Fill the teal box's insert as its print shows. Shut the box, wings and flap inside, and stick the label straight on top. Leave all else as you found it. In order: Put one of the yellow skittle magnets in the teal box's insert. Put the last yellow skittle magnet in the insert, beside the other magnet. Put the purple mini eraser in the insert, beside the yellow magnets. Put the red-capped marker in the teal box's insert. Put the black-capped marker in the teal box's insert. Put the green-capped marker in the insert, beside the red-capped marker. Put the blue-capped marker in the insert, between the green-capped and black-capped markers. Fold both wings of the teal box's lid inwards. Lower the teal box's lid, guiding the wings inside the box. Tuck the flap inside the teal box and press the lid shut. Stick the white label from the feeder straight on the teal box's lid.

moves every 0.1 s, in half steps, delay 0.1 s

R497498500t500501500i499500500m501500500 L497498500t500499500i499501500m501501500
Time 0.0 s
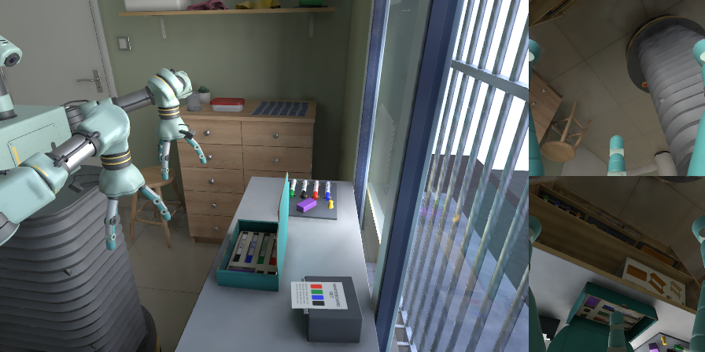C526 R421612420500600500517500599142t500418647i571541647m429541647e391569359 L432606490500600500483500402142t500582647i571459647m429459647e421559558

R494500491500494500500t500509500i492496500m508496500 L499498504500492500500t500491500i492505500m508505500
R491502476500486500500t500512500i490494500m510494500 L503500511500482500500t500488500i490506500m510506500
R482506450500472500500t500511500i491494500m509494500 L507502521500464500500t500489500i490506500m510506500
R474510425500456500500t500508499i491495499m509495499 L511506534500446500500t500492500i491505500m509505500
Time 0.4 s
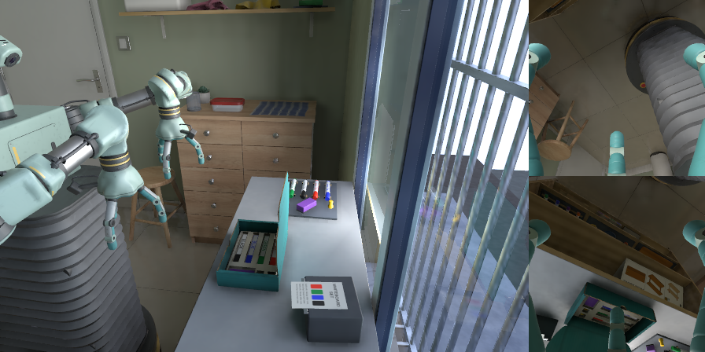C526 R420612419500600500514500599132t500426647i564537647m436537647e390569358 L432606491500600500486500401132t500574647i564463647m436463647e421559559

R466514405499444496500t500506500i491495500m509495500 L513508543500430500500t500494500i490505500m510505500
R461516390496436493500t500505500i491495500m509495500 L516508548501420499500t500495500i490505500m510505500
R459516386492434483500t500506500i490494500m510494500 L518510550501416499500t500495500i490505500m510505500
R459518389485436470500t500507500i490494500m510494500 L519510551501414499500t500493500i490506500m510506500
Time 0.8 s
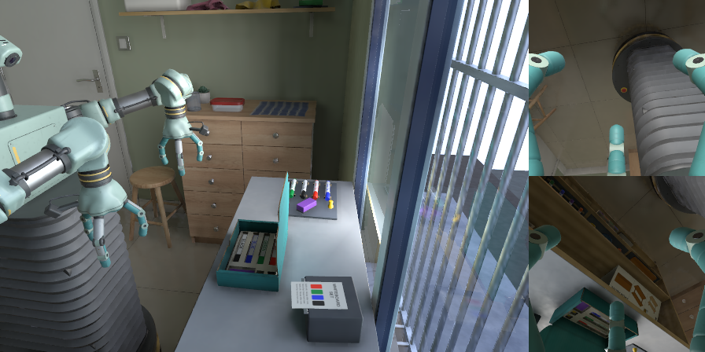C526 R415615403502600499483501598107t500436647i552530647m448530647e379569347 L435607498500600500526500403106t500564647i551470647m449470647e419562564

R462516398484442460500t500508500i490494500m510494500 L519510551500414500500t500492500i490506500m510506500
R462514409482450459500t500508500i490494500m510494500 L519510554500412500500t500492500i490506500m510506500
R469510425485460464500t500508500i490494500m510494500 L519510554500412500500t500492500i490506500m510506500
R476508443488470473500t500508500i490494500m510494500 L519510554500412500500t500492500i490506500m510506500
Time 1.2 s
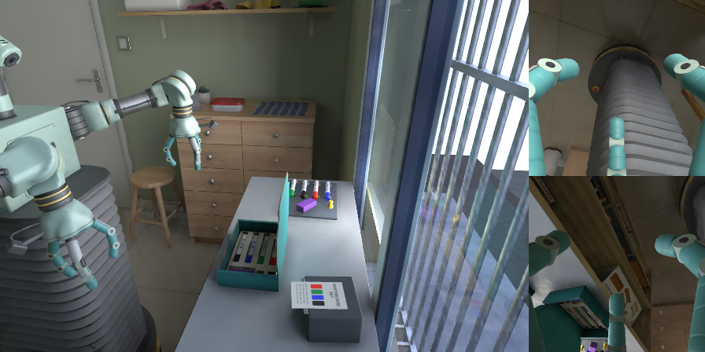C526 R410618386523597495454516588083t500445647i541523647m459523647e359571334 L438609506500600500568500426083t500555647i540477647m460477647e416565570

R485504464492480483500t500508500i489494500m511494500 L519510554501414499500t500491500i490506500m510506500
R492502483t500511500i489494500m511494500 L519512554500414500500t500489500i489506500m511506500
R497498494499496496500t500512500i494496500m506496500 L519512554501414499500t500488500i495503500m505503500e484530529
Rt500512500i495497500m505497500 L519512554500412500500t500488500i495503500m505503500
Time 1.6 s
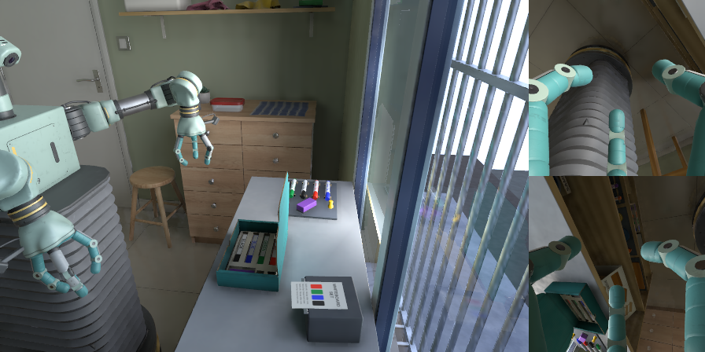C526 R408619380534594494447524581057t500456647i528517647m472517647e346574329 L441611514500600500594500466057t500544647i528483647m471483647e413569576

Rt500512500i497498500m503498500 L519510554500412500500t500487500i497502500m503502500
Rt500505499i492496498m508496498 L519510554500412500500t500494498i491505497m509505497
R497498500t500520493i474485487m526485487 L517510553500412500500t500480492i473516486m527516486
Rt500504499i495497498m505497498 L517510553500414500500t500494499i493504498m507504498
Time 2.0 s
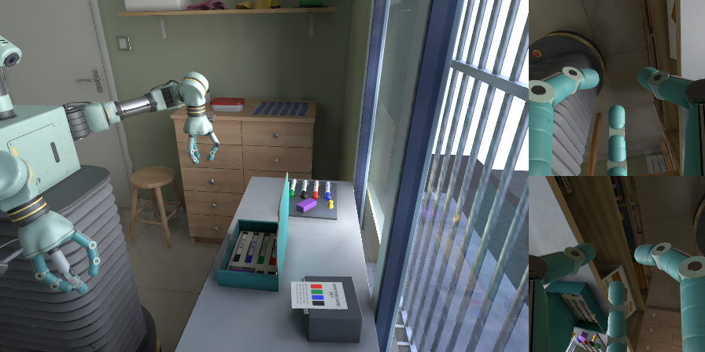C526 R408619380534594494447524581043t500468647i524514647m476514647e345574329 L444613522500600500600500509042t500531647i524486647m476486647e410573580

Rt500518494i483490491m517490491 L519510551500414500500t500481493i482511490m518511490
Rt500494503i514508506m486508506 L520510553501414499500t500507504i515491507m485491507
L519510551501416501500
Rt500490504 L516508548501420499500
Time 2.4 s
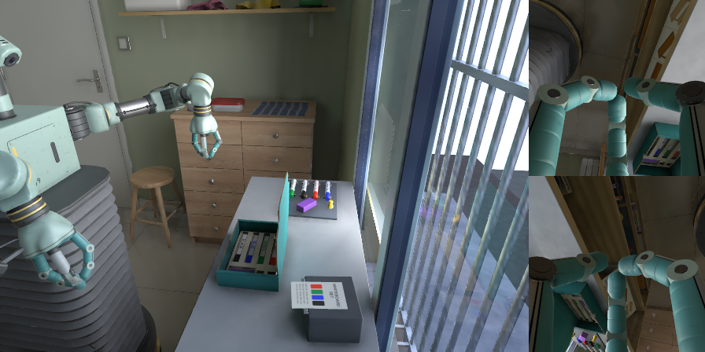C526 R408619380534594494447524581017t500479644i513507642m487507642e345574329 L448615531500600500581500559016t500520643i512493642m488493642e407576584

L512508541500432500500
L509506533500448500500
L505502520500466500500
hold
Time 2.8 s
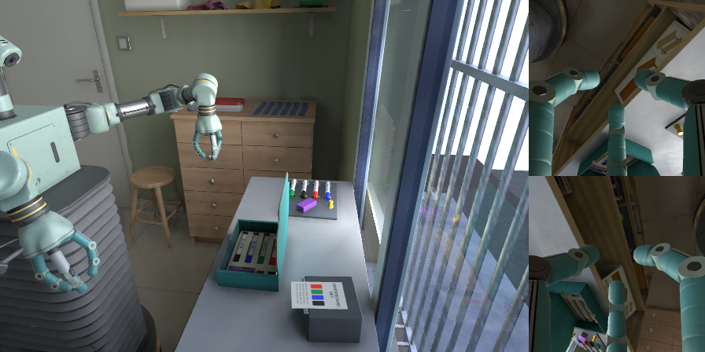C526 R408619380534594494447524581039t500472646i524514646m476514646e345574329 L451617538500600499554501584039t500528646i524486647m476486647e405579587

hold
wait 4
R496496501 L497496500
hold
hold
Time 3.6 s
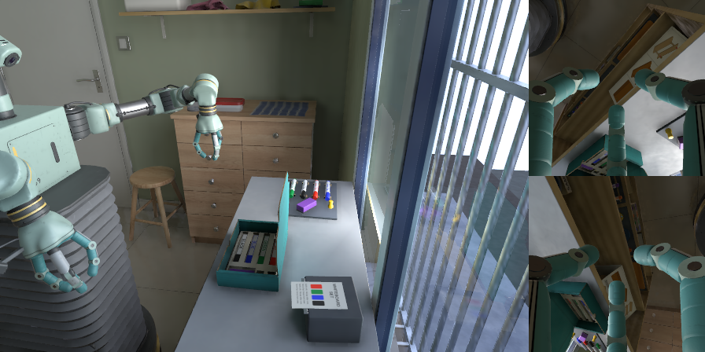C526 R408619380534594494447524581039t500472646i524514646m476514646e345574329 L451617538500600500550500587040t500528646i524486647m476486647e405579587

L496496501
hold
hold
hold
B501500500
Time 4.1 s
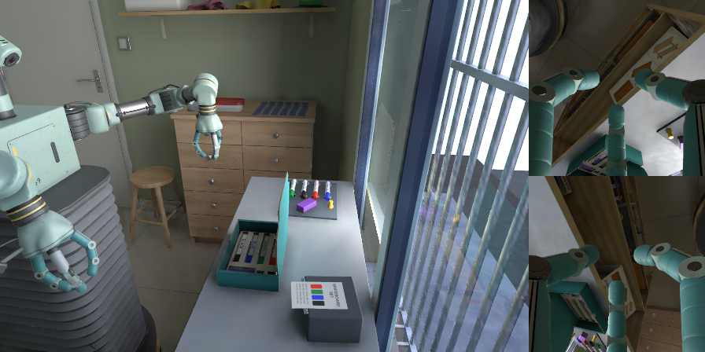C526 R408619380534594494447524581039t500472646i524514646m476514646e345574329 L451617538500600500550500587040t500528646i524486647m476486647e405579587

B505501500
B513503501
R501498501 B523506501
L506502500 B533508501
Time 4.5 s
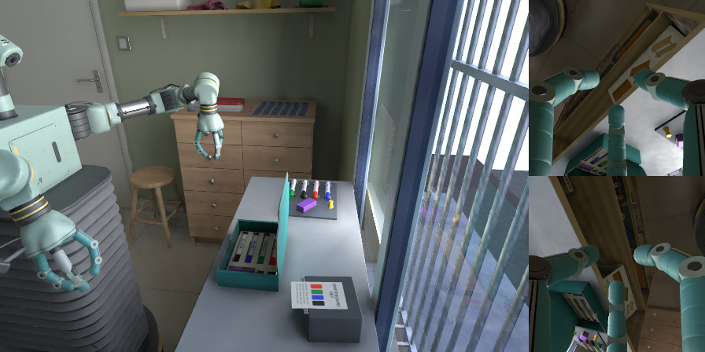C526 R409618380534594494447525581039t500472646i524514646m476514646e348574329 L452616539500600500550500587040t500528646i524486647m476486647e407579588

B541510502
B547511502
B551512502
B555513502
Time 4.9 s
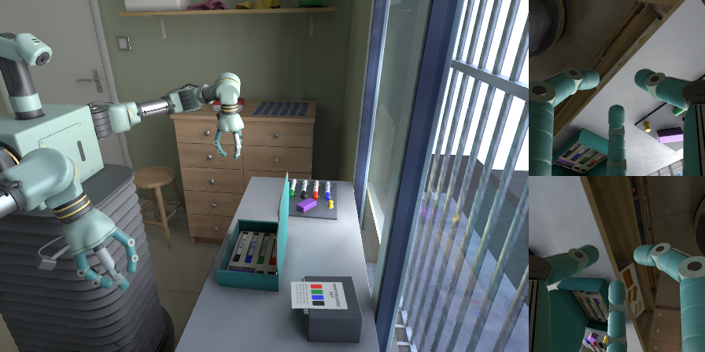C526 R430619382534594494446524581039t500472646i524514646m476514646e365574330 L472617540500600500549500587040t500528646i524486647m476486647e423579589

B557514503
B557514503
B555513503
B551512502
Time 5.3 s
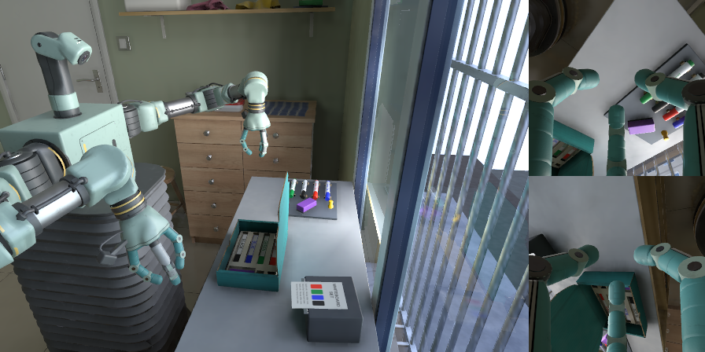C526 R455619385534594495446524580039t500472646i524514646m476514646e390574332 L496617543500600500548500587040t500528646i524486647m476486647e446579591

B547511502
B541510502
B533508502
B524506501
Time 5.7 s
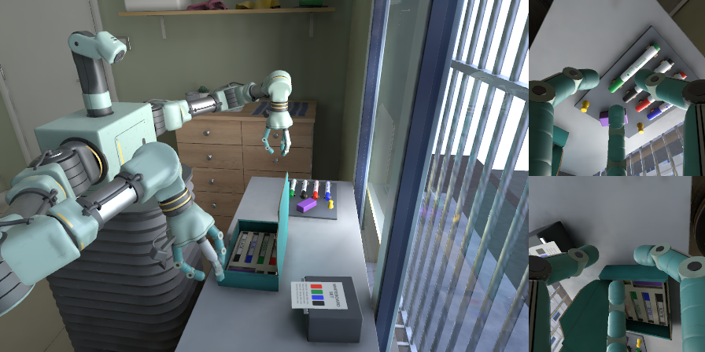C526 R475618387534594495445524580039t500472646i524514646m476514646e411574334 L514617546500600500548500588040t500528646i524486647m476486647e465579594

B515504500
hold
hold
L494496497t500499500i499501500m501501500 B500500500
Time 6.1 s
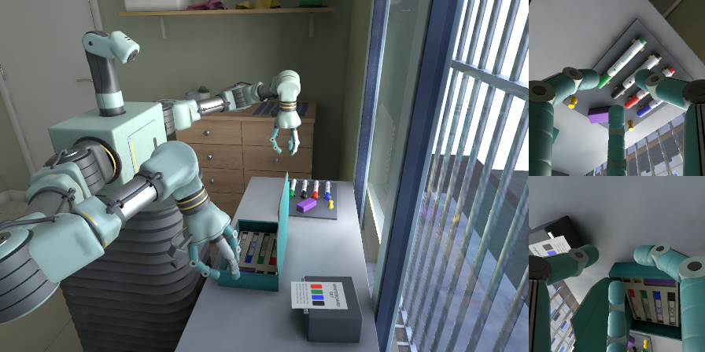C526 R480618387534594495445524580039t500472646i524514646m476514646e418574334 L520617547500600500548500588040t500528646i524486647m476486647e472579595

L496504484t500495500i496503500m504503500
L499518467499502499500
L495530441497504497500t500496499i495503498m505503498
L487536418496504493500t500483492i478513488m522513488
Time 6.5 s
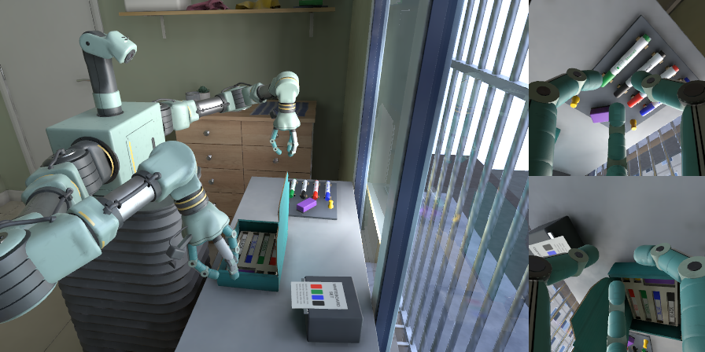C526 R480618387534594495445524580039t500472646i524514646m476514646e419574335 L519618544500600500548500588032t500524646i521488647m479488647e473580594

L482544398494506491500t500493497i491505496m509505496
L479550386493506490500t500486494i482510490m518510490
L481554379493506493500t500509505i512493506m488493506
L481556379493506493500
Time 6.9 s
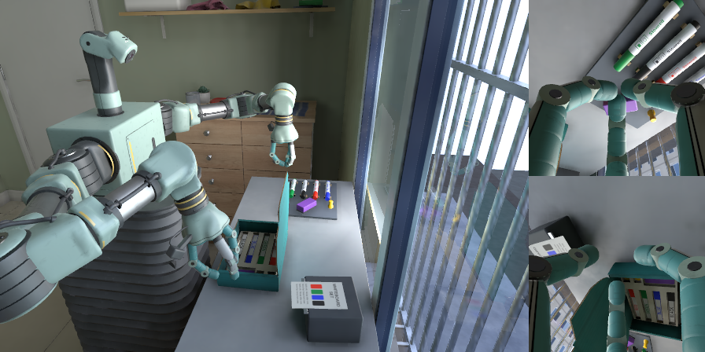C526 R480618387534594495445524580039t500472646i524514646m476514646e419574334 L518624530504600497551500586004t500513642i507496640m493496640e479586588

L482552387493506493500t500511505
L483546399494506491500
L487536421
L490526443496504496500
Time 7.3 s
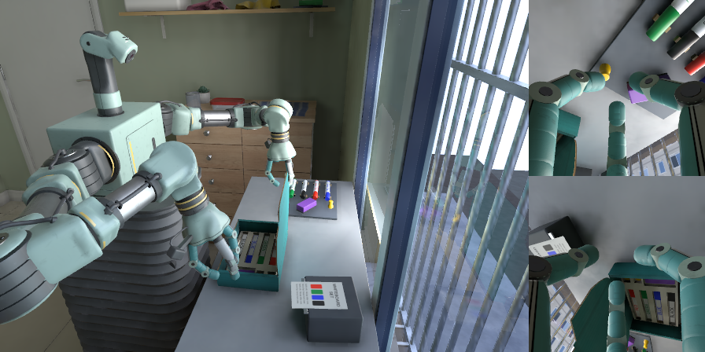C526 R480618387534594495445524580039t500472646i524514646m476514646e419574335 L515633511508599494553501585028t500522647i519489646m481489646e485594577

L492514466
L496506484
L499500496499500499500
hold
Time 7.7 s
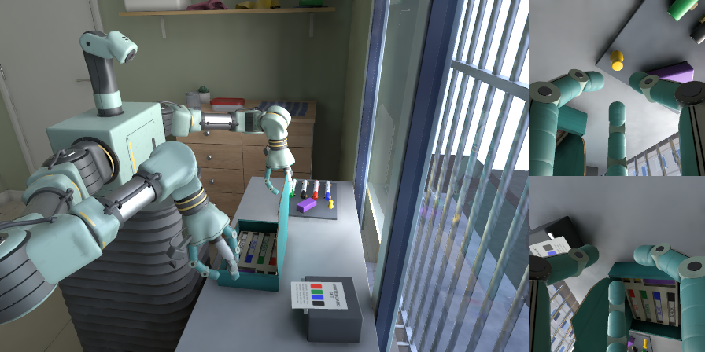C526 R480618387534594495445524580039t500472646i524514646m476514646e419574334 L514637504509599492555501584029t500523647i520489646m480489646e488598572

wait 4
L497498503
hold
hold
L500516503
L500536503
L500552503
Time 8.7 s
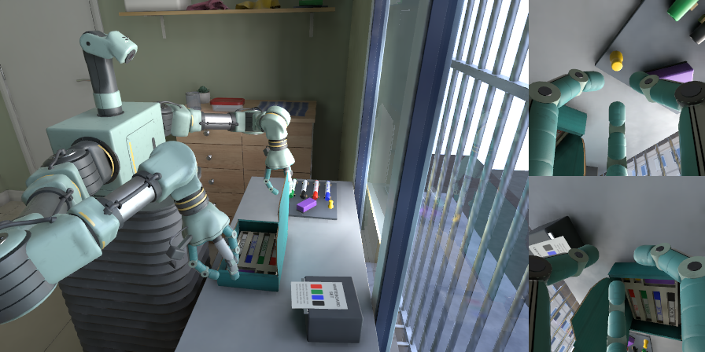C526 R480618387534594495445524580039t500472646i524514646m476514646e419574335 L514637504510599492555501584029t500523647i520489646m480489646e487598573

L499554501
L499548501
L499538501
L499524501
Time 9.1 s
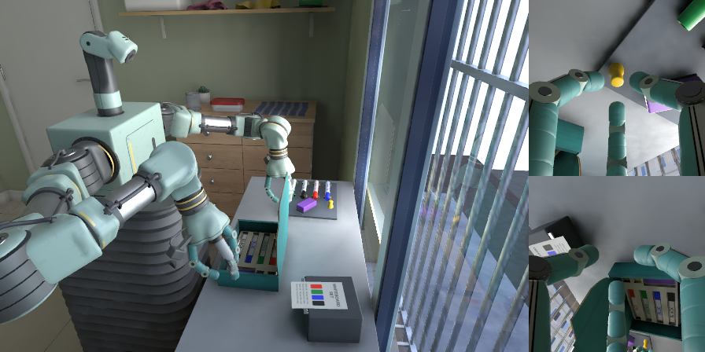C526 R480618387534594495445524580039t500472646i524514646m476514646e419574334 L514645504510599492555502584029t500523647i520489646m480489646e486604573

hold
hold
Lt500496500i497501500m503501500
Lt500495500i497502500m503502500
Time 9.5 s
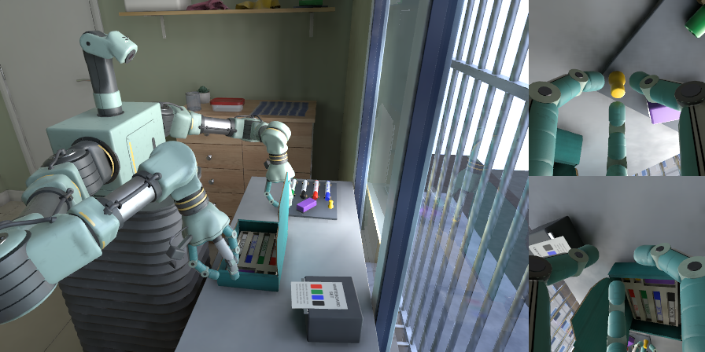C526 R480618387534594495445524580039t500472646i524514646m476514646e419574334 L514649504510599492555502584029t500523647i520489646m480489646e485606573

Lt500495500i496502500m504502500
Lt500495500i496502500m504502500
Lt500495500i496502500m504502500
Lt500495500i496502500m504502500
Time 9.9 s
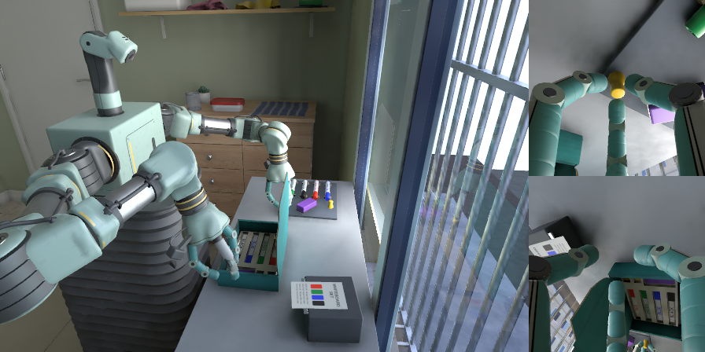C526 R480618387534594495445524580039t500472646i524514646m476514646e419574334 L514649504510599492555502584020t500517647i516491646m484491646e485606573

Lt500495500i496502500m504502500
Lt500495500i496502500m504502500
Lt500495500i496502500m504502500
Lt500498498i497502498m503502498
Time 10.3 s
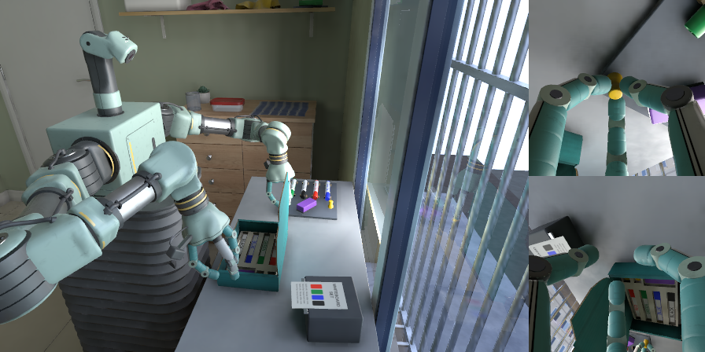C526 R480618387534594495445524580039t500472646i524514646m476514646e419574334 L514649504510599492555501584011t500512647i513492647m487492647e485606573

Lt500495496i493505495m507505495
Lt500492495i489507493m511507493
Lm510506494
Li490505495
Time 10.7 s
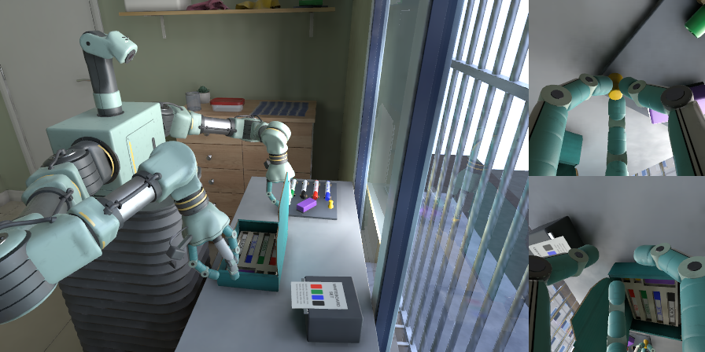C526 R480618387534594495445524580039t500472646i524514646m476514646e419574334 L514649504510599492555501584009t500511646i512493646m488493646e485606573

hold
hold
L499480501
L497460500
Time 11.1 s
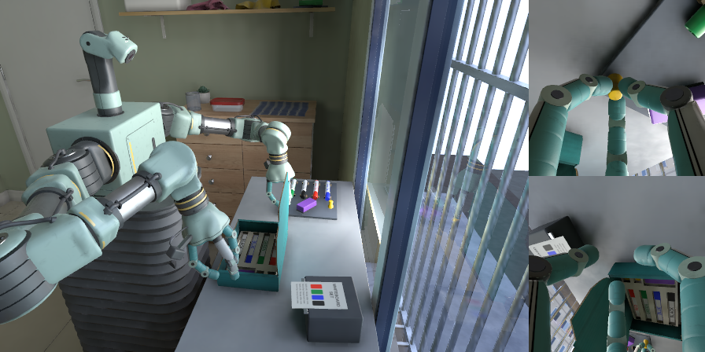C526 R480618387534594495445524580039t500472646i524514646m476514646e419574334 L514649504510599492555502584008t500510646i511493646m489494646e485606573

L489430491
L475414480499500499500
L450422454494500494500
L430442428493500490500e529476455
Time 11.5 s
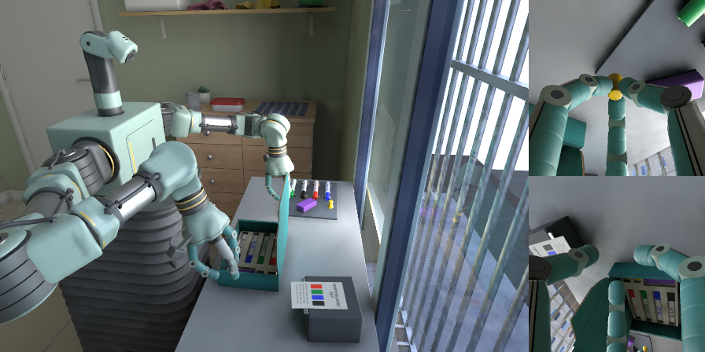C526 R480618387534594495445524580039t500472646i524514646m476514646e419574334 L513641503510599492555502584008t500510646i511493646m489494646e487601572

L425466403492500489500e535486433
L431482386490500487500e540488412
L448490375487500487500e540484397
L461498368487500487500e537488389
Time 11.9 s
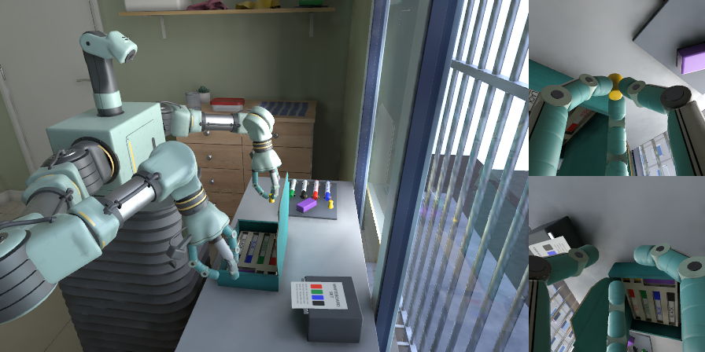C526 R480618387534594495445524580039t500472646i524514646m476514646e419573334 L503633489516598488555502584008t500510646i511493646m489494646e492597563

L470500365487502487500e533482385
L473500362489502488500e529470380
L474500364489500488500e522466379
L474500364489500488500e515464377
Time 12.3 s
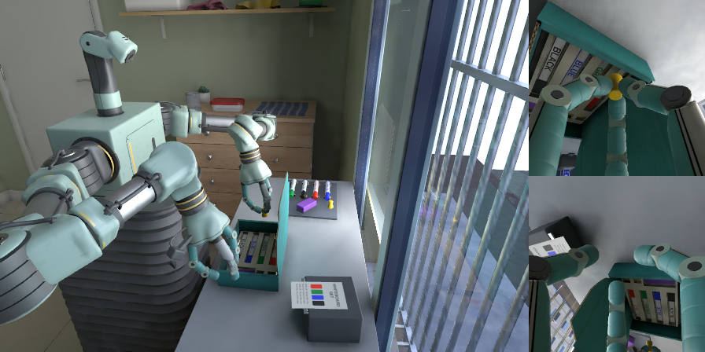C526 R480619387534594495445524580039t500472646i524514646m476514646e419574335 L498633470522596482555503583008t500510646i511493646m489494646e498594545

L477502367487500487500e505476376
L478504371487500487500i490506494m510504495e499480384
L485508387489500488500e495486399
L495512405490500490500e492492416
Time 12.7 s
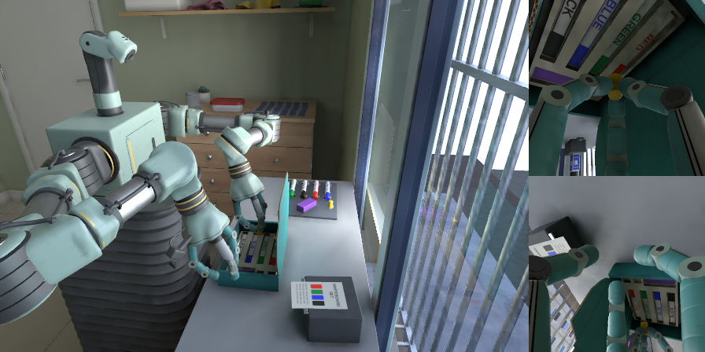C526 R480618387534594495445524580039t500472646i524514646m476514646e419573335 L494634445529593476555504583008t500510646i511493646m489493646e500588525

L507520424e490512435
L518528438e490522449
L526536450e491522462
L530542459e493512473
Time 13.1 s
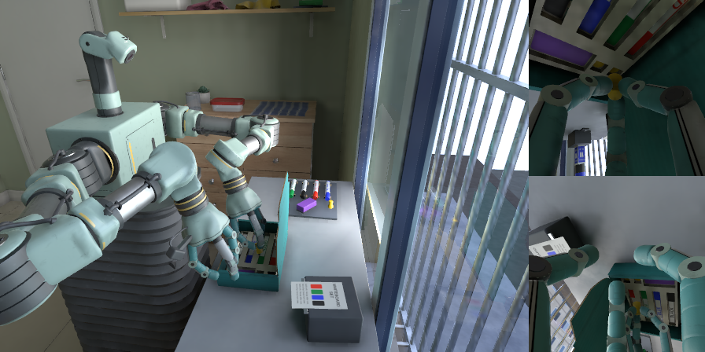C526 R480619387534594495445524580039t500472646i524514646m476514646e419574335 L495637430533591473556505583008t500510646i512493646m489493646e498588512

L530540468
L527534476
L519520485
hold
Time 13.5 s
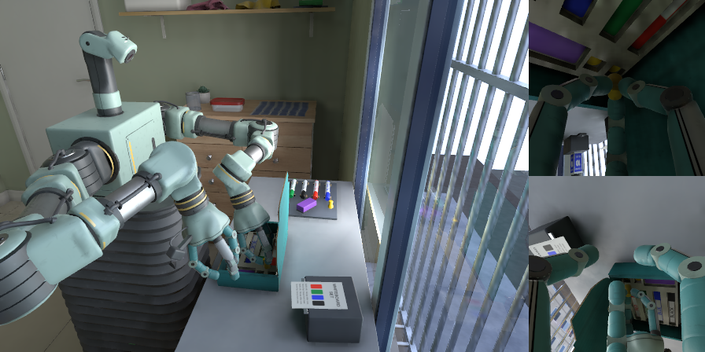C526 R480618387534594495445524580039t500472646i524514646m476514646e419573335 L500644424533590472555505583008t500510646i512493646m489493646e497591508

hold
hold
hold
L499500501
L500504500
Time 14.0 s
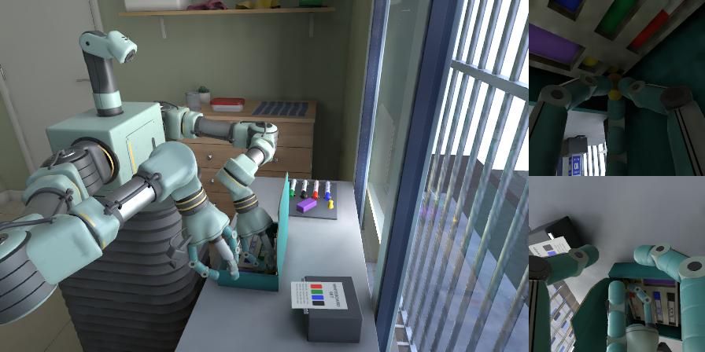C526 R480618387534594495445524580039t500472646i524514646m476514646e419573335 L501645423533590472556505583008t500510646i512493646m489493646e497592508

L500508500
L499508499
L497506503
L494504506
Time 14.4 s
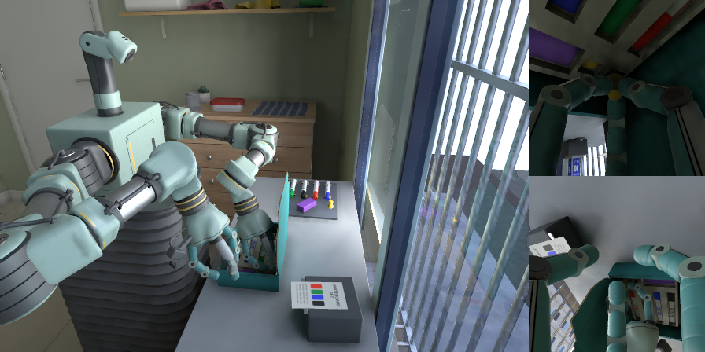C526 R480618387534594495445524580039t500472646i524514646m476514646e419573335 L501647422533590472556505583008t500510646i512493646m489493646e497593507

L494502508
L496504507
L499504504
L499506501
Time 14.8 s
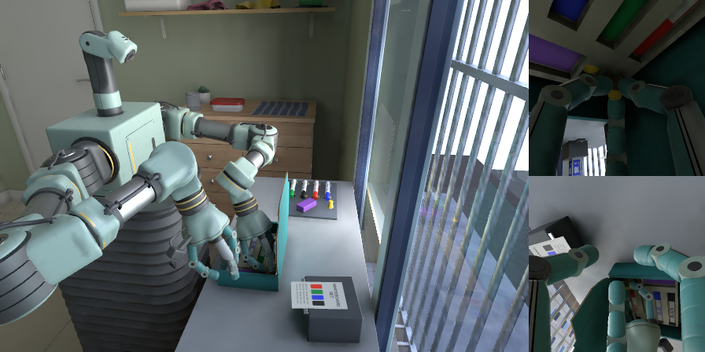C526 R480618387534594495445524580039t500472646i524514646m476514646e419573335 L501648423533590472556505583008t500510646i512493646m489493646e497593508

hold
hold
hold
L499498501t500494497i491505495m508505496
Lt500497498i496502498m503502498
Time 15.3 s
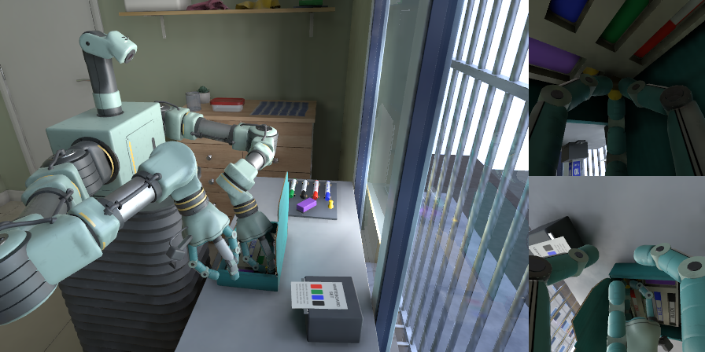C526 R480618387534594495445524580039t500472646i524514646m476514646e419573335 L501649423533590472556505583008t500510646i512493646m489493646e497594508

Lt500501500i501500500m499500500
Lt500502500i502499500m499499500
Lt500503500i503499500m498498500
Lt500503500i502498500m498498500
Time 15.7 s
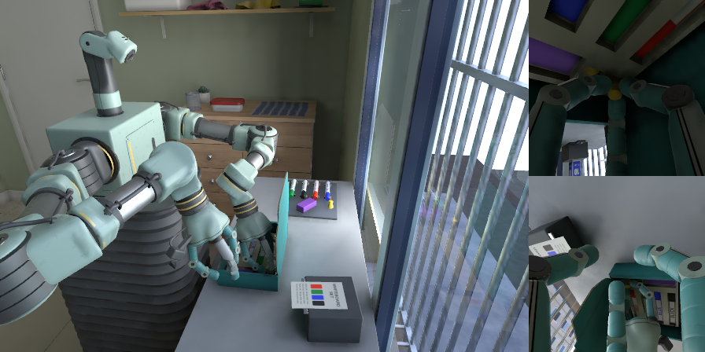C526 R480618387534594495445524580039t500472646i524514646m476514646e419573335 L501649423533590472556505583012t500512646i513492646m487493646e497594508

Li502499500
Lt500503500i500499500m499500500
Lt500503500
L494484506
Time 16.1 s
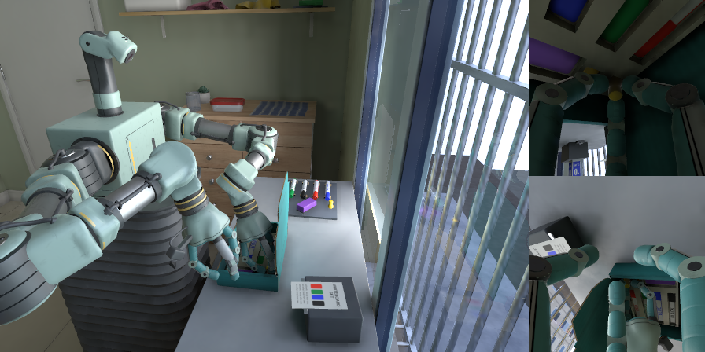C526 R480618387534594495445524580039t500472646i524514646m476514646e419573335 L501649423533590472556505583017t500515646i515491646m486491646e497594508

L490468510i501500500m499500500
L477442522
L463426536
L452424563
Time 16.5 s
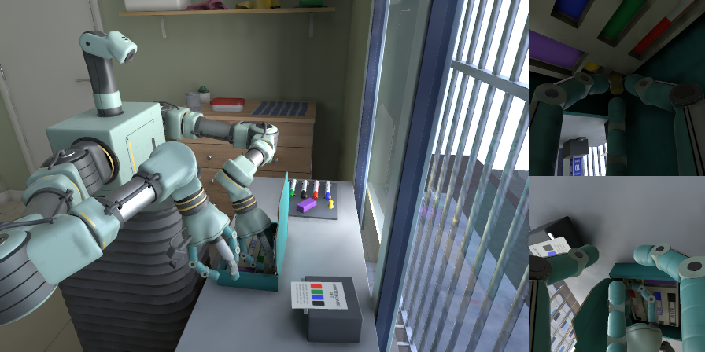C526 R480619387534594495445524580039t500472646i524514646m476514646e419573335 L500646424533590472556505583019t500517646i515491646m485491646e497592509

L452432588501500501500t500504500i503499500m497498500
L467452613504498504500t500505500i504498500m496497500
L485470628506496509500
L499484637508494511500
